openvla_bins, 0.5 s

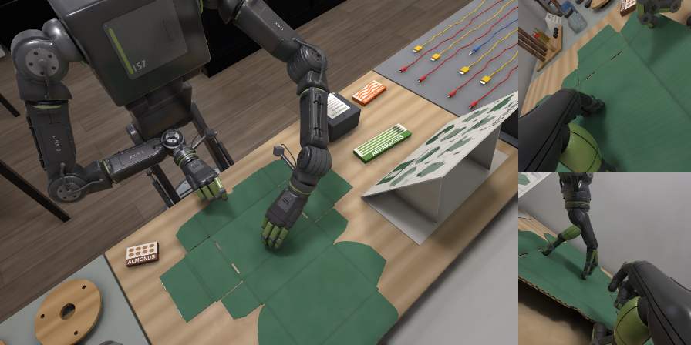R -102 78 905, 47 83 31, 42 11 -90, 30, tips 16 16 107, 16 78 107, 6 44 74, -10 40 66, -21 39 59. L 58 144 869, 9 60 79, 74 -57 35, 96, tips 15 10 123, 21 -104 125, 3 -105 126, -12 -105 122, -28 -103 103. Base. Camera 807, -10 -58 -81

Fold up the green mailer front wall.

146 133 92 162 105 140 74 128 128 128 128 128 128 128 128 128 128 128 128 128 128 128 128 128 128 128 128 128 224 128 128 128 128 128 128 129 128 128 128 128 128 128 128 128 128 128 128
